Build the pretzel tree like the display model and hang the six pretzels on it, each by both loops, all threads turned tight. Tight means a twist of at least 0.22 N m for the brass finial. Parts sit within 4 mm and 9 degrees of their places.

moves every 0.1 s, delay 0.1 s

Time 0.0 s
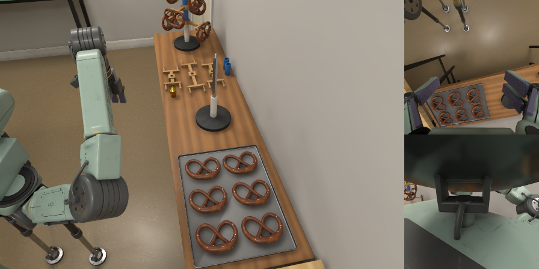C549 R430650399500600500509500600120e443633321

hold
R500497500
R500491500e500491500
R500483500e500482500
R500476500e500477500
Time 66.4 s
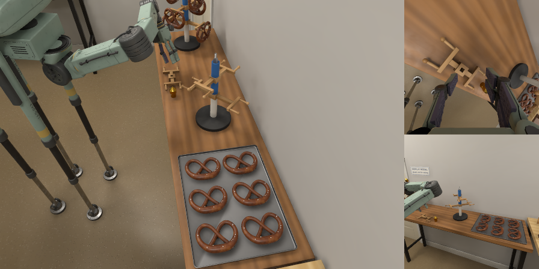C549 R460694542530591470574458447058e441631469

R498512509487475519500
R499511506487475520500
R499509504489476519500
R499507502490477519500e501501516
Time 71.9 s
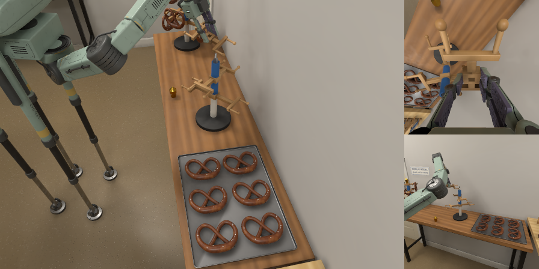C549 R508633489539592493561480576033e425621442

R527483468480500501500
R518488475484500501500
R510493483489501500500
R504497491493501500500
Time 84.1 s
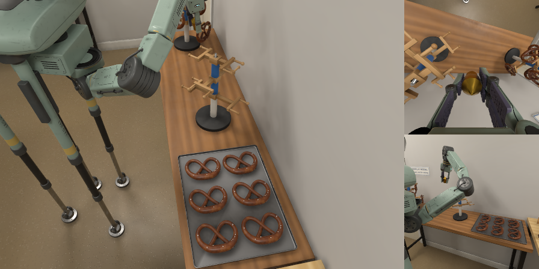C549 R496625491508594533465472589031e456623408

B547477499
B539481500
B529485500
B520490500
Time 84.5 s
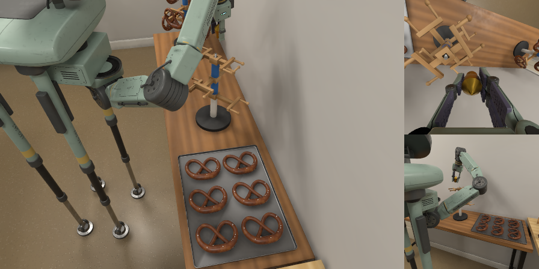C549 R515625477508594533466471589031e475623395

hold
hold
hold
hold
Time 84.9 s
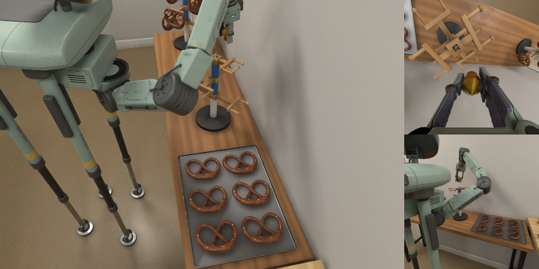C549 R519625475509594533465472589031e479622392

hold
hold
hold
R497502497496496500500
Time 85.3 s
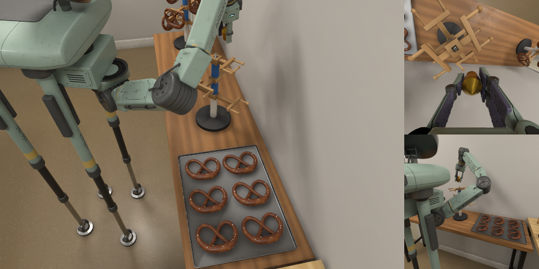C549 R519625474509594533466472590031e479623392

R493504493492492499500
R487507488487487499500
R483509484483482500500
R484510484483481502500e494487505
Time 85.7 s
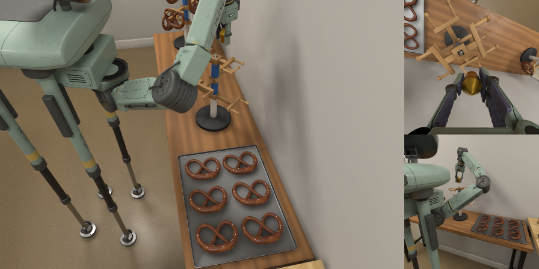C549 R516626472507597524455482588031e479621393

R487510487484483502500e485478503
R491507491488488502500e485479503
R495505495493492502500e491487502
R499503498497496501500e496494501
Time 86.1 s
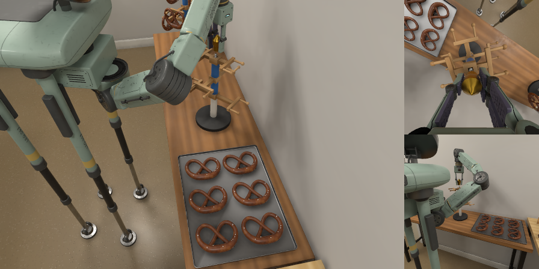C549 R511630466501600502436499577031e475614395

hold
hold
hold
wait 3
R499504500
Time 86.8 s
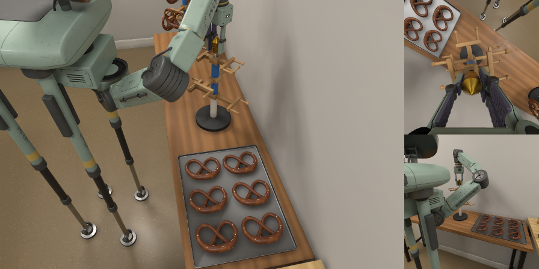C549 R510631466500600500433500574031e474613395

R499509500500499499500
R500511500
R500509500
hold
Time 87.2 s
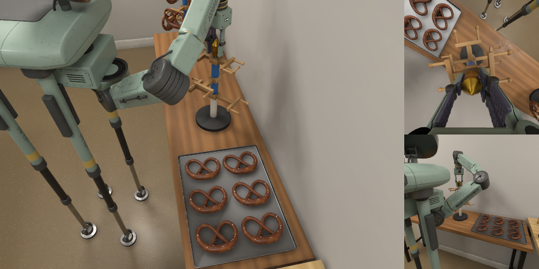C549 R510635466501600500432501574031e474614394

R500502500
hold
hold
R500501500501524500500e498499500
R500501500501549500500
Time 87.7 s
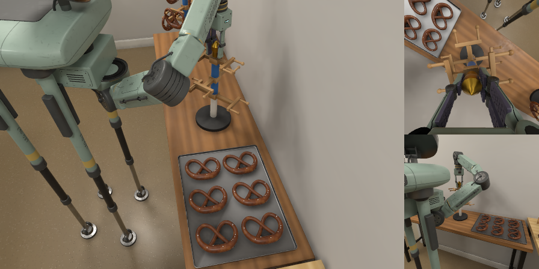C549 R510635465501600500433501574031e475615393

R500501500501559500500e486486499
R500501500501560500500e492493499
R500501501501559500500e498499500
R500501501501559500500e500501499
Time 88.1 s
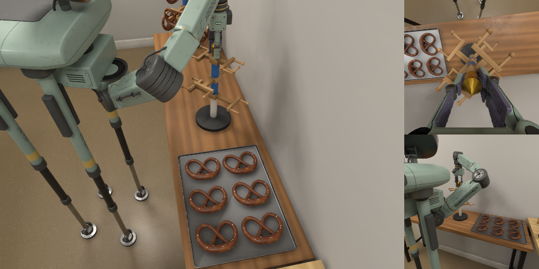C549 R510635465501600500504500600031e470611393

R501501501501559500500e501501499
R501501500501560500500e500502498
R501501500502560500500e500502498
R501501500502559499500e500502498
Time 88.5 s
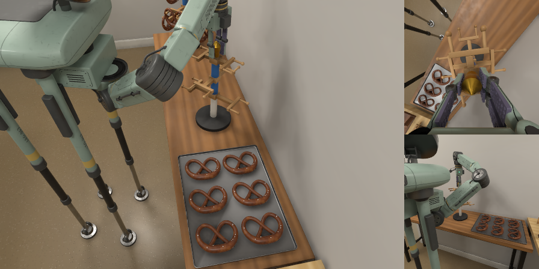C549 R510635465500600499585500553031e470611393

R501501500501559499500e500501498
R501501500501560499500e500501499
R501501500501560499500e499501499
R501501500501560500500e499501499
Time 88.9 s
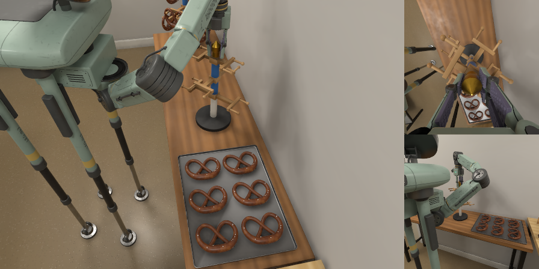C549 R510635465500600500598500480031e471611393

R501501500500559500500e500500499
R501501500500558500500e500500499
R501501500501558500500e500501499
R501501500500561500500e500501500
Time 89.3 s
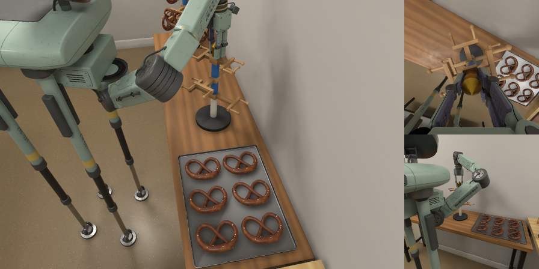C549 R510635465500600500549500413031e470611393

R501501500501561500500e500501499
R501501500501559500500e500501499
R501501500501559500500e500501499
R501501500501559500500e500501499
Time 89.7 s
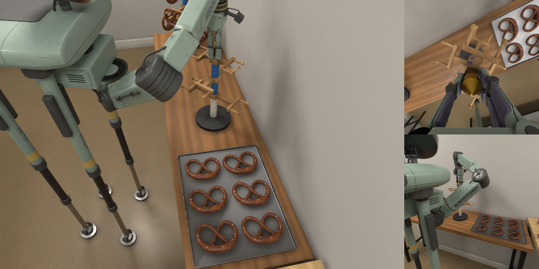C549 R510635466501600500464500407031e470611393

R500501500501560500500e500501499
R500501500501560500500e500502498
R500501500501560500500e500502498
R500501500501556499500e500501498
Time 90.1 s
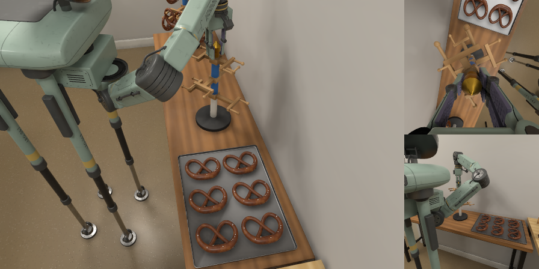C549 R510635465500600500406500467031e470611393

R500501500501535499500
Re500501499
R500501500500502500500
hold
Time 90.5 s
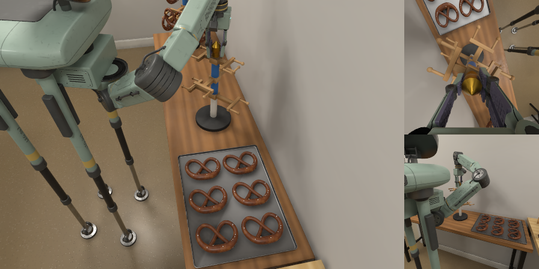C549 R510636465500600500402500520031e470611393

hold
R500501500500500500515
hold
hold
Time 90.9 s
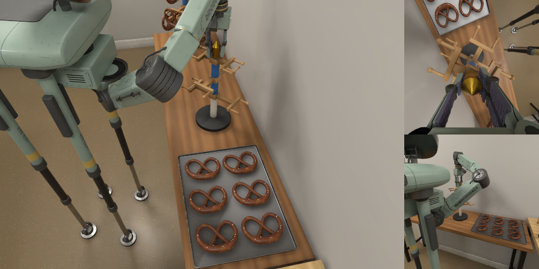C549 R510636465500600500402500520033e470611393

hold
hold
hold
R500500500500496499500
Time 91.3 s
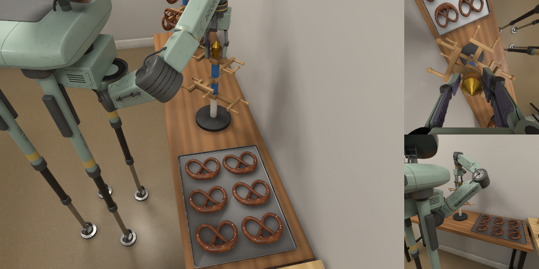C549 R510636465500600500402500520046e470611393

R500499500500476499500
R500499500500455500500
R501500500499444500500e520519503
R501501500499443500500e510509502
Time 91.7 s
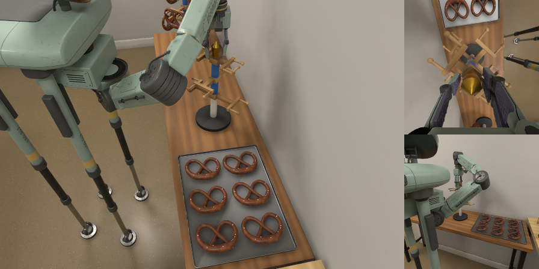C549 R510635465501600501401501487046e474615393

R499500500499443500500e502501501
R499499500499442500500e499499500
R500499500500442500500e499499500
R500500500500443500500e499499500
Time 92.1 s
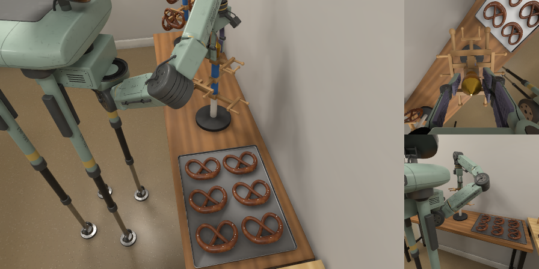C549 R510635465501600500453500412046e477618393

R500500500500442500500e499499500
R500500500500443500500e500499501
R500499500500443500500e500499501
R500500500500442500500e500499500
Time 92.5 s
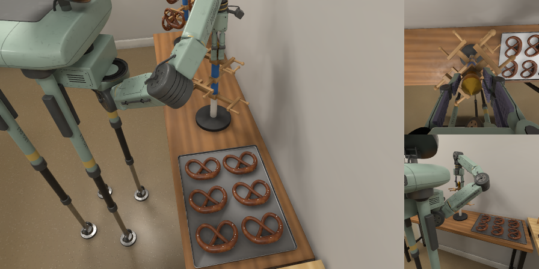C549 R510635465500600500524500403046e477617393

R500500500500443500500e499499500
R500500500500442500500e499499500
R500499500500444500500e499499501
R500499500500443499500e500499500
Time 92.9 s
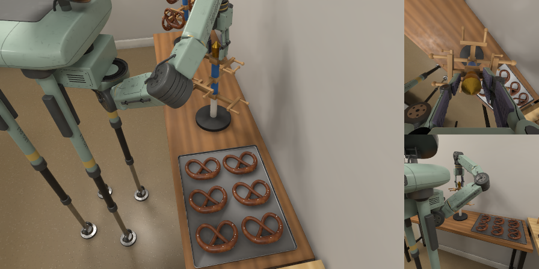C549 R510635465500600500589500454046e476617393

R500500500500441499500e500500500
R500500500500443500500e500500500
R500500500499442500500e500500501
R500500500500442500500e500499500
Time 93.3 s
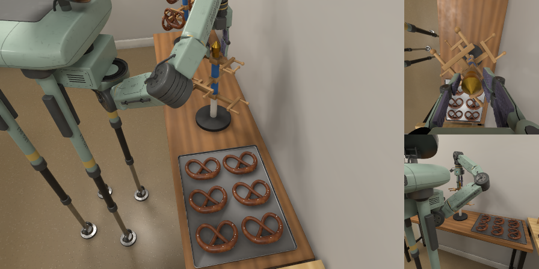C549 R510635465500600500589500545046e476617394

R500500500500443500500e500499500
R500500500500442500500e500500500
R500500500500443500500e500500500
R500500500500446500475e499500500
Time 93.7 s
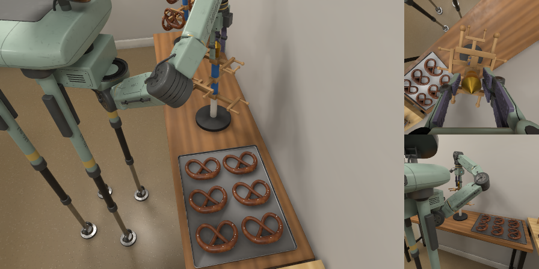C549 R510635466500600500526500596046e477617393

R500500500500465500500
hold
R500500500
hold
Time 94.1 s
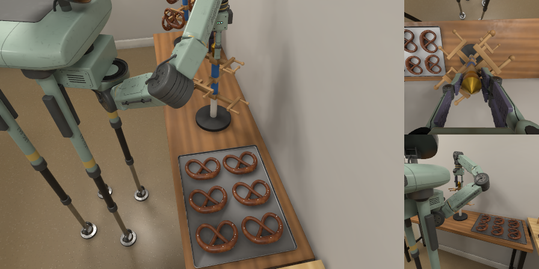C549 R510635465500600500485500599032e477618394

hold
hold
hold
hold
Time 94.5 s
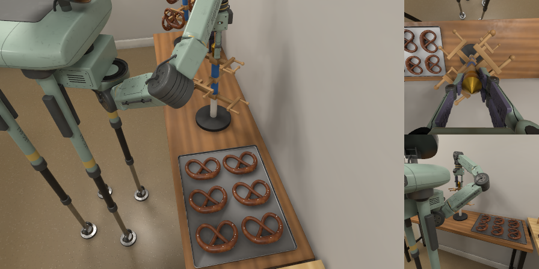C549 R510635465500600500485500599031e477618394

hold
R500500500500523500500e486485498
R500500500500546500500
R500500500500557500500e483483499
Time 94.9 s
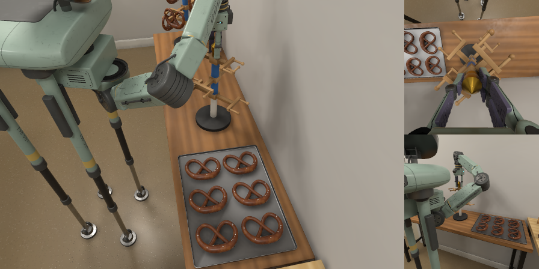C549 R510635465500600500497500600031e475616393

R500500500500557500500e495496500
R500500500500557500500e500500500
R500500500500557500500e500500500
R500500501500558500500e501500500
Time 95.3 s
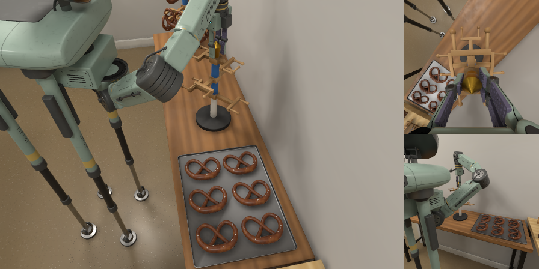C549 R510635465500600500572500569031e471611393

R500500501500559500500e501500500
R500500501500558500500e500500500
R500500500500557500500e500500501
R500500500500558500500e500500500
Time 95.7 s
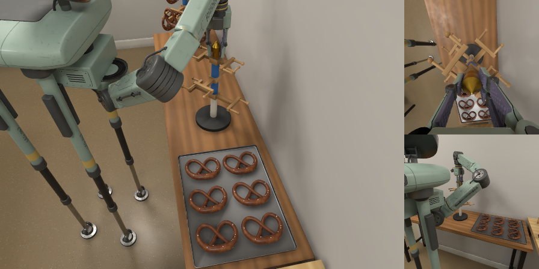C549 R510635465500600500598500482031e471611393

R500500500500558500500e501500500
R500500500500558500500e500500500
R500500500500558500500e500500501
R500500500500558500500e500500500
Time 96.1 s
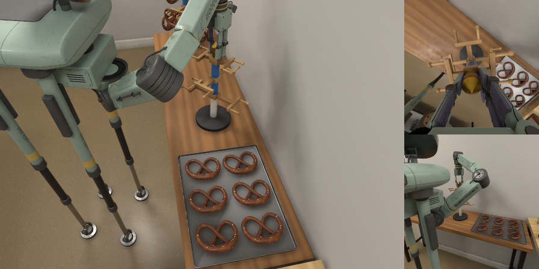C549 R510635465500600500552500415031e471611393

R500500500500558500500e500500500
R500500500501558500500e500500500
R501500500501557500500e500501500
R500500500501557500500e500501499
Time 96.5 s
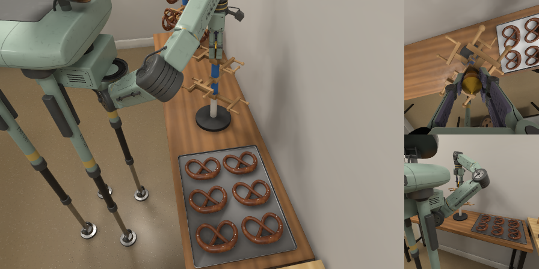C549 R510635466500600500471500404031e471611393

R500500500501558500500e500501499
R500500500501557500500e500501499
R500500500501557500500e500501499
R500500500500557500500e500501499
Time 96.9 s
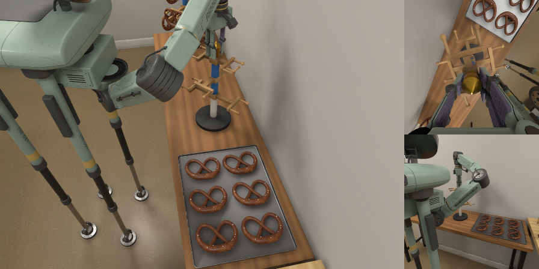C549 R510635466500600500409500458031e471611393

R500500500500553500500e500501499
R500500500500534500500
R500500500500514500500e500500499
hold
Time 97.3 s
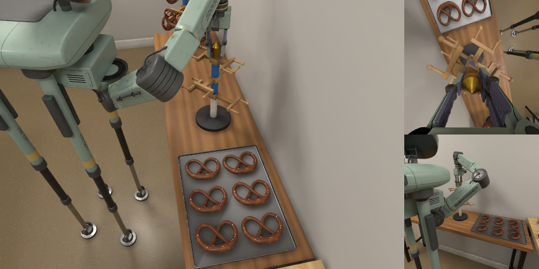C549 R510635466500600500402500518031e470611393

hold
R500500500500500499515
hold
hold
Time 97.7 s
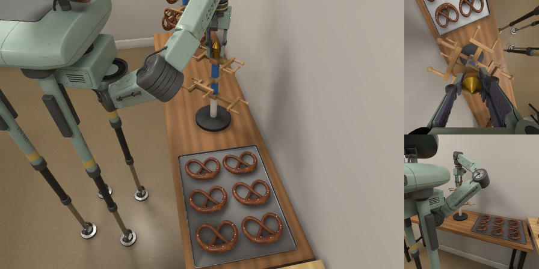C549 R510635466500600500402500519032e471611393

hold
hold
hold
R500500500500496500500
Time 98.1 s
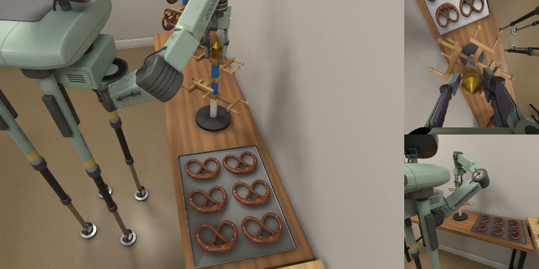C549 R510635466501600500402501519046e471611393

R500500500500476500500
R500500500500455500500
R500500500500444500500e516517502
R500500500500442500500e507507501
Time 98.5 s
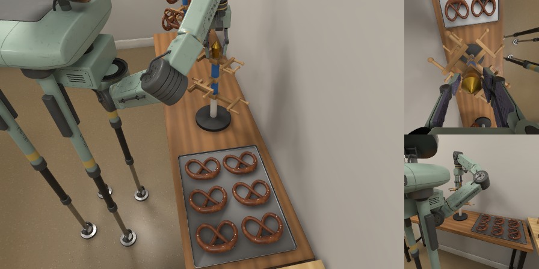C549 R510635466501600500401501486046e475615393

R500500500499442500500e501500501
R500500500499443500500e500499501
R500500500500443500500e500500500
R500499500500442500500e500500500
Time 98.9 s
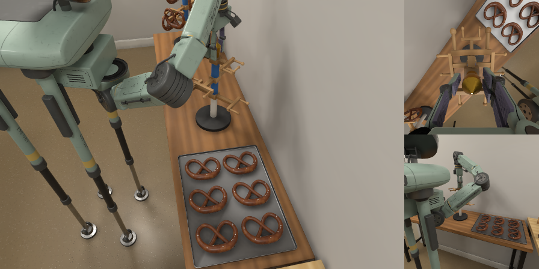C549 R510635466500600500445500417046e477617394

R500500499500443500500e499499500
R500500500500443500500e499499500
R500500500500443500500e500499500
R500500500500443500500e500500500
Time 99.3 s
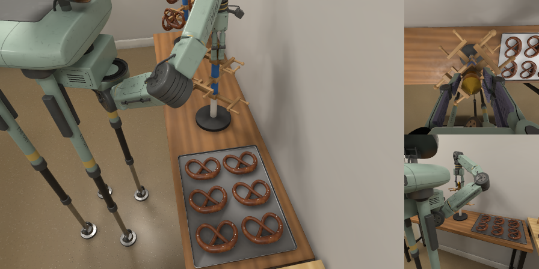C549 R510635465500600500526500403046e476617393

R500500500500443500500e500500500
R500500500500441500500e499500500
R500500500500443500500e499499500
R500500500500443500500e500500500
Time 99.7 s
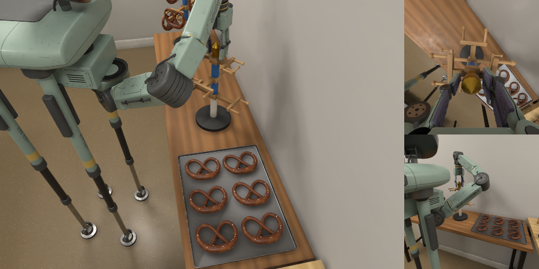C549 R510635466500600500594500465046e476617394

R500499500500443500500e500500500
R500500500500441500500e500500500
R500500500500442500500e500500499
R500500500500443500500e500500499
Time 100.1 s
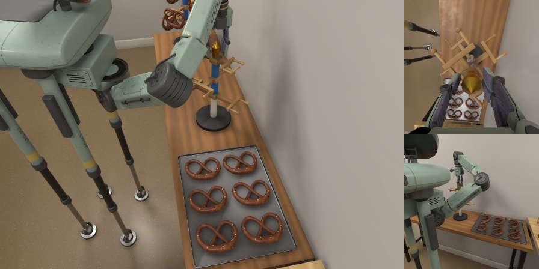C549 R510635465500600500593500537046e476617394

R500500500500443500500e499500500
R500500500500443500500e499500500
R500500500500443500500e500500500
R500500500500447499475e500500499
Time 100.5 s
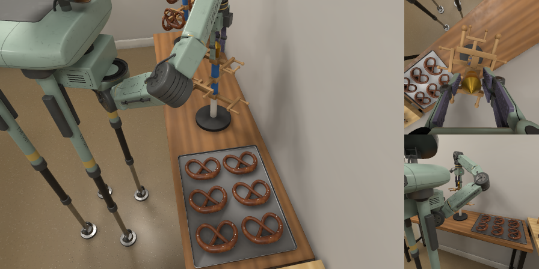C549 R510635465500600500533500594046e476617394

R500500500500466500500
R500500500500487500500e499500500
hold
hold
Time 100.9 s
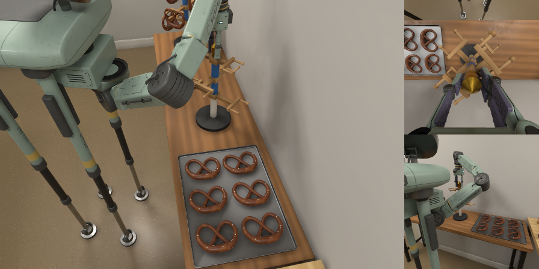C549 R510635465500600500483500598032e476617393

hold
hold
hold
hold
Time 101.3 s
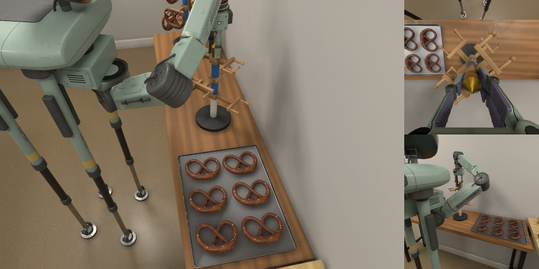C549 R510635465500600500483500599031e476617393

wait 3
R499500501
hold
hold
R499500501500523500500
R499500501500547500500
R499500501500557500500e484484499
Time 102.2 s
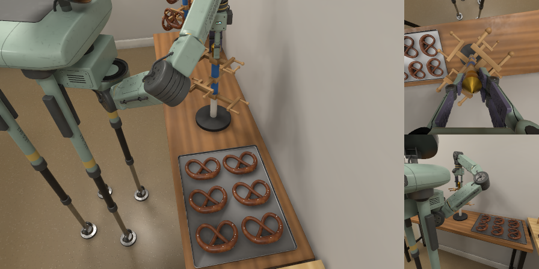C549 R510635465500600500504500600031e475615393

R499500501500559500500e494494500
R499500501500559500500e499499500
R499500501500558500500e500500500
R499500501501559500500e500500500
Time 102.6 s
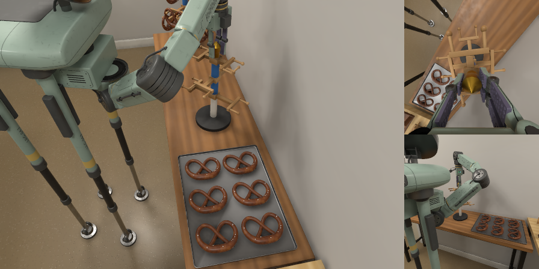C549 R510635465500600500584500554031e471611393

R499500501501558500500e500500500
R499500501501558500500e500500500
R500500501501558500500e501500500
R500500501501559500500e501500500
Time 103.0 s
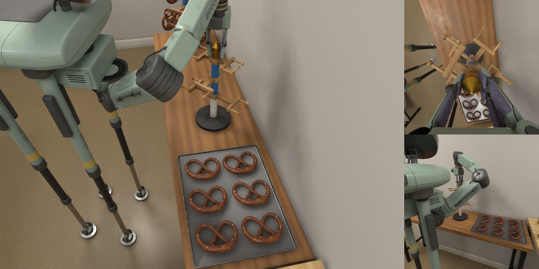C549 R510635465500600500599500483031e471611393

R500500501500558500500e501501500
R500500501500558500500e500501500
R500500501500558500500e500500500
R500500501500557500500e500500499
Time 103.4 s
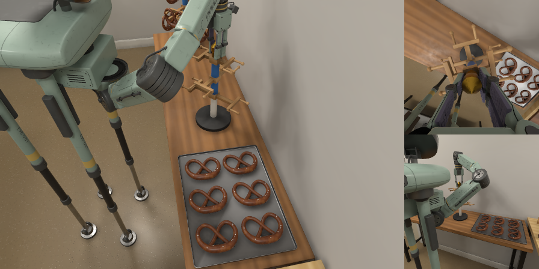C549 R510635465500600500543500410031e471611393

R500500501500558500500e500500499
R500500501500559500500e500501500
R500500500500558500500e500501500
R500500500500558500500e500500500
